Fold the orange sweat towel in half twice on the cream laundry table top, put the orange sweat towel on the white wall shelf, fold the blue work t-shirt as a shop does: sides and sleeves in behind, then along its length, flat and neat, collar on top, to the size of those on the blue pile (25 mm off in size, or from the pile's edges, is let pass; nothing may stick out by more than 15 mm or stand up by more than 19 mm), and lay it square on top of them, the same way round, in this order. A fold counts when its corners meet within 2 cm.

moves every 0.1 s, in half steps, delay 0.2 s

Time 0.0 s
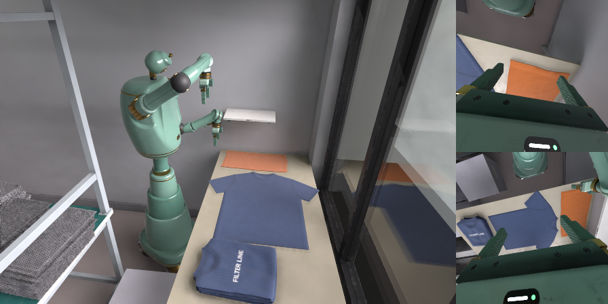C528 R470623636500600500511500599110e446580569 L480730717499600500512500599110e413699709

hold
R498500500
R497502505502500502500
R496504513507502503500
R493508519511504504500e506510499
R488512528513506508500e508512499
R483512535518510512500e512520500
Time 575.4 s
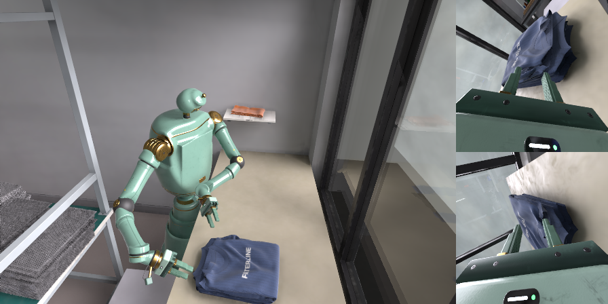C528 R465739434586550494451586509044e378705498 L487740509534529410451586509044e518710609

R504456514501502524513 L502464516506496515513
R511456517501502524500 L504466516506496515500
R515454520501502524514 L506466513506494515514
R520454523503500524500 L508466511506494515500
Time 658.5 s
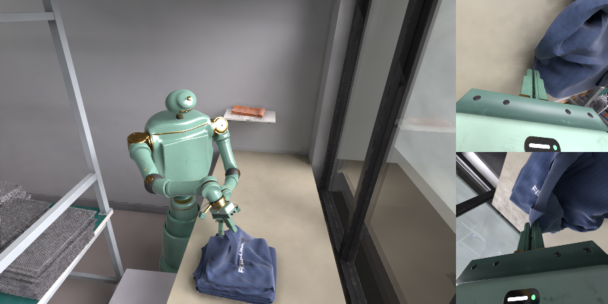C528 R510710461546586477436550559003e420678503 L493765513493588453489452413003e511732608

L498468502480504503500
L500468500482502503500
L498470498484502502500
L495470497486502502500
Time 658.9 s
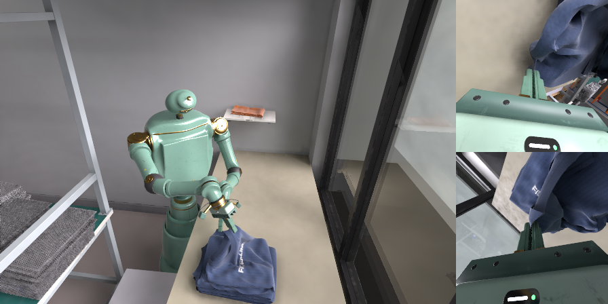C528 R510710461546586477436550559003e420678503 L493759513491580441488440421003e513732614

L495468497486502502500
L495468497486502502500
L495470497486504502500e499502508
L495472495488504502500
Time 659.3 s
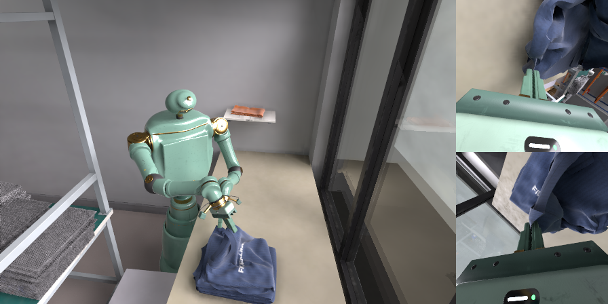C528 R510710461546586477436550559003e420678503 L492752513489574433488432427003e515733617

L495476495490502501500
L495480495492500503500
L495486497494500503500
L498492498496500501500
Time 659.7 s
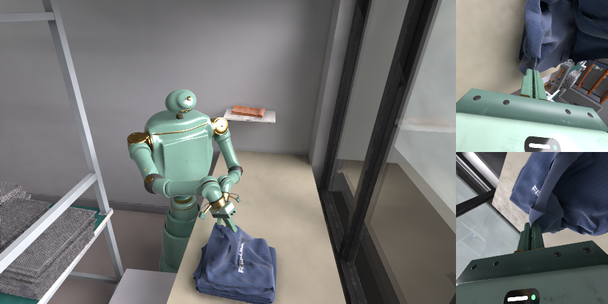C528 R510710461546586477436550559003e420678503 L491747511486568428488427433003e515733617

hold
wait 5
L498496500
L496492499
L493486497
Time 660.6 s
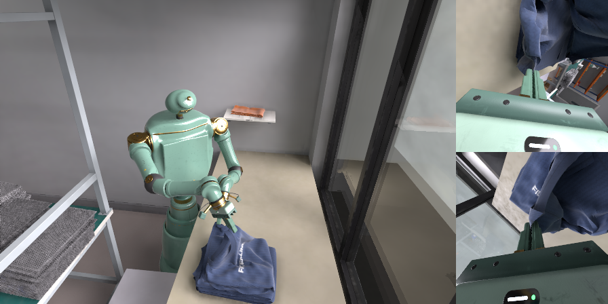C528 R510710461546586477436550559003e420678503 L491746511486567427488426434003e515733617

L493482495502500500500
L491480493
L489480492502500500500
L488480490502500500500
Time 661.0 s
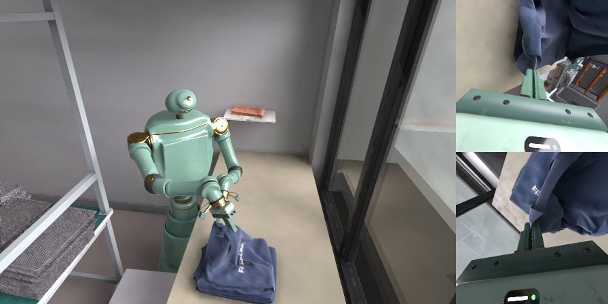C528 R510710461546586477436550559003e420678503 L490743510486568428488426433003e514732614

L490482487
L490486487502500500500
L488488488504500499500
L488488488
